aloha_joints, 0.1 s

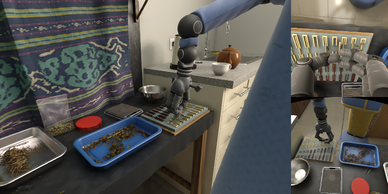R joints 109 38 -117 132 -67 -6 75, 593 -145 55, 13 5 -99, -27 96 1, 0, tips 0 -11 159, 15 8 160, -15 8 161. Torso joints 566. Base. Camera 49 311 385, 83 -45 -34, -49 -87 -4
[1.903, 0.663, -2.047, 2.299, -1.161, -0.113, 1.304, 0.00, 0.000, -0.011, 0.159, 0.015, 0.008, 0.160, -0.015, 0.008, 0.161, 0.566, 0.000, 0.000, 0.000]

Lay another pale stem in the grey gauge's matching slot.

[1.903, 0.661, -2.047, 2.297, -1.163, -0.113, 1.306, 0.00, 0.000, -0.009, 0.158, 0.015, 0.006, 0.159, -0.015, 0.006, 0.160, 0.566, 0.000, 0.000, 0.000]
